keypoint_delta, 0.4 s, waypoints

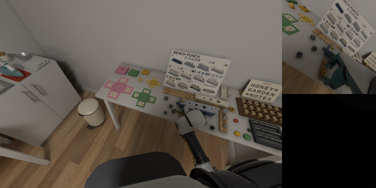R 287 673 358, 1 100 4, 35 -4 94, 33, tips 15 23 124, 24 71 125, 6 71 125, -10 40 66, -22 39 59. Base. Camera 1517, 0 77 64, 100 0 0

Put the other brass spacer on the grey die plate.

R500521502504500509497501490t500505500i500496500m500494500r500500500l500500500 B500500500
